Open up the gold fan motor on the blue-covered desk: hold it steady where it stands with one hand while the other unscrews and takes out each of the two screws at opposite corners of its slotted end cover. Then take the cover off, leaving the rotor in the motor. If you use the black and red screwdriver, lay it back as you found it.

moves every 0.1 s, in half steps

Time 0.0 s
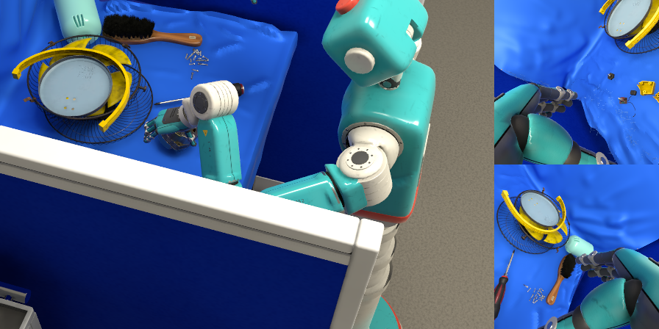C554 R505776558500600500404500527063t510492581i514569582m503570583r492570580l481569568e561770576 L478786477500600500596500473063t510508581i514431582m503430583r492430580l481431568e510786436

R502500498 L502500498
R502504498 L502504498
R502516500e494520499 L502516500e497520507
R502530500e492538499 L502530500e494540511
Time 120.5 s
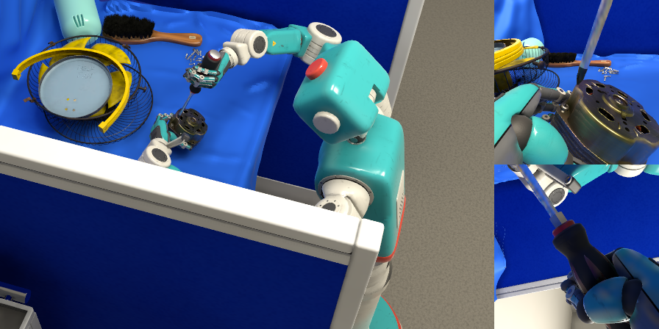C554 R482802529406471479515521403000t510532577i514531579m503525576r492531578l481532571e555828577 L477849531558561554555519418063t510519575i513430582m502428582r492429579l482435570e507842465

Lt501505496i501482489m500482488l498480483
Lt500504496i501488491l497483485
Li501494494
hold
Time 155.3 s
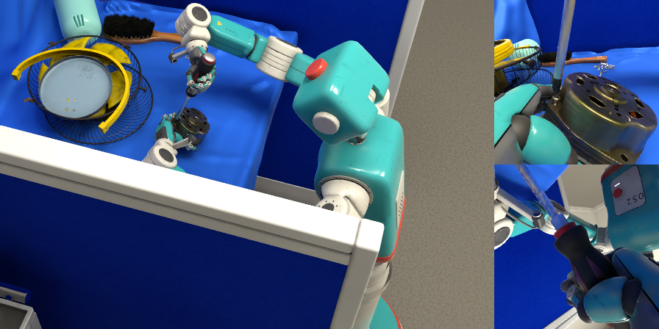C554 R485807524460490409580544460000t510533577i514531580m503525576r492531578l481532570e533822560 L480851532555565552552521417063t512517576i514427580m502429582r492430580l481434569e508844464

R496494511471578497500
R492494514467588495500
R492496515467588495500 Lt496496501i501506502
R494498515469582497500
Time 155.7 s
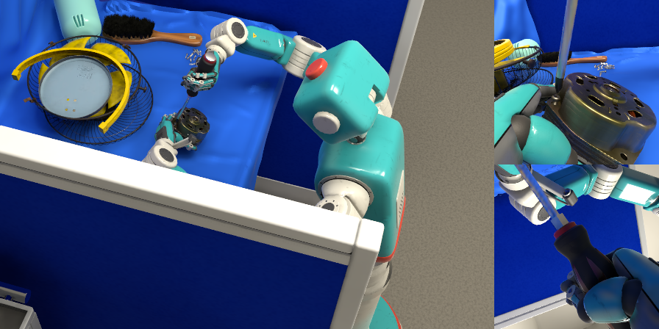C554 R481806527417476450544528415000t510533577i514531580m503525576r492531578l482532570e549833572 L480851532555566552552521417063t512517577i514427580m502428582r492430580l481436570e508844464

R499498508478554500500
R504496501488522502500
R502496500
Lt495497501
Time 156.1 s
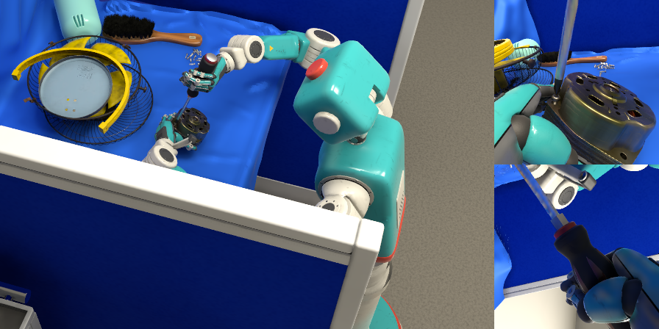C554 R480806530406473482514515402000t510533577i514531580m503525576r492531578l482532570e554831576 L480851531555566551552521417063t512516577i514427580m502428582r492429580l481436570e508844464

hold
hold
R506490499
R510480498
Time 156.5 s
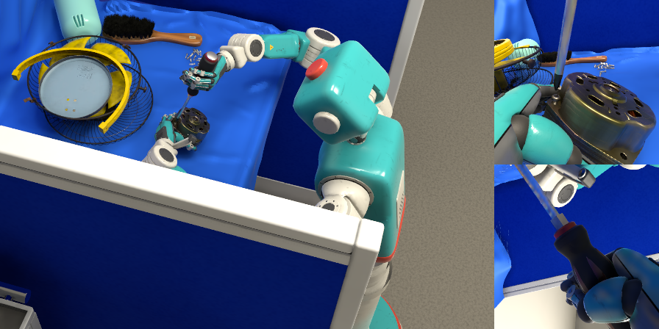C554 R481805530406472482514515402000t510533577i514531580m503525576r492531578l482532570e554831576 L480851532555566551552521417063t511516577i514427580m502428582r492429580l481436570e508844464

R512476498
R512478500 Lt499498501i501505502m500505501r500504501
R519488505499498504500 Lt499499501i500502501m500502501r500501500
R526498510498494511500 Lt499501499i500499499m500499499r500499499
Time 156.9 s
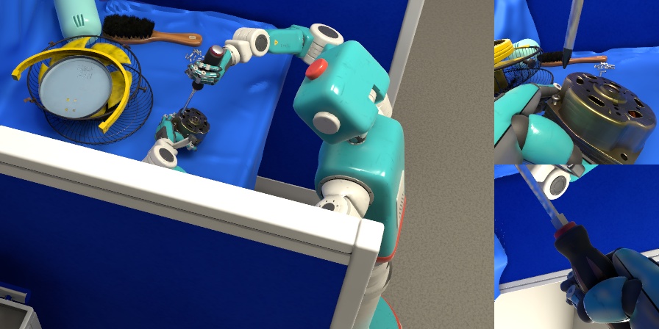C554 R484802531406470481515515402000t510533577i514531580m503525576r492531578l482532570e556829577 L480851532555566552552521417063t512518577i514426580m502428582r492429580l481436570e508844464

R531502513498492513500 Lt500502498i500497498m500497498r500497498l500497499
R531504513496492513500 Lt501504497i500495497m500495497r500495497l500496498
R532508511498494511500 Lt499508492i500486489m500486490r500484490l498482485
R535512512499494508500 Lt498506493i500488491m500488491r500486491l498484487
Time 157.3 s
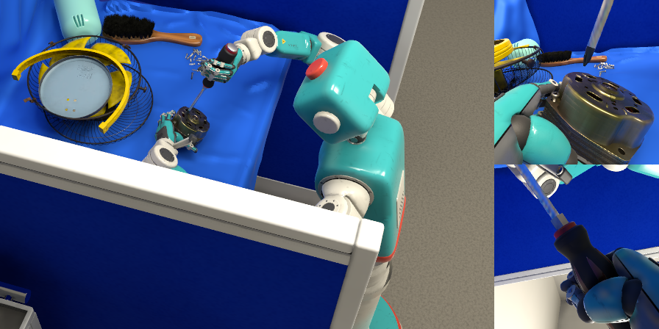C554 R490803535410462477519515403000t510533577i514531580m503525576r492531578l481532570e561836577 L480851532555566552552521417063t511524572i514417574m502418576r492418574l480424563e508844464

R541516513 L506496499500498498500t498503496i500492494m500490492l499489489
R543522513500496500500 L508496499498494498500r500496497l500496496
R543522513502496500500 L510496500497492496500l500498497
R540522511 L510496500497494496500t500498502i500506504m501505504r500505504l501502503
